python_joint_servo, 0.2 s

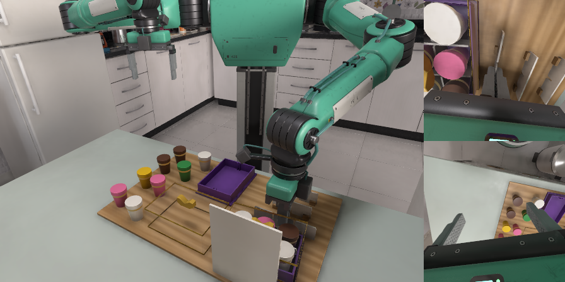R joints 89 65 -78 130 -84 98 -115, 435 -281 261, 1 0 -100, 0 100 0, 110. L joints 81 13 -101 54 90 -75 111, 741 97 37, 0 1 -100, -93 36 0, 1. Torso joints 672. Base. Camera 1206 45 469, -86 -18 -47, -18 98 -4
right.servo_j([1.551, 1.134, -1.360, 2.265, -1.463, 1.716, -2.004])
right.gripper.move(0.110)
left.servo_j([1.414, 0.227, -1.758, 0.947, 1.568, -1.302, 1.934])
left.gripper.move(0.001)
torso.move(0.672)
base.move(0.000, 0.000, 0.000)

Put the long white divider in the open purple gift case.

right.servo_j([1.551, 1.134, -1.360, 2.266, -1.463, 1.716, -2.003])
left.servo_j([1.429, 0.236, -1.753, 0.972, 1.569, -1.318, 1.922])
left.gripper.move(0.000)
